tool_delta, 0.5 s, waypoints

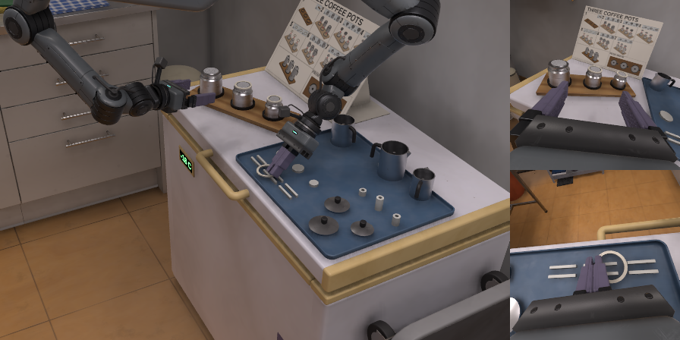R 75 922 1340, -58 71 -40, -56 0 83, 4. L -132 832 1584, 70 23 68, 70 0 -71, 94. Base. Camera 951, 2 57 82, 100 -3 0

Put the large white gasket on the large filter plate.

R527500473500500500496 L500500500500500500500
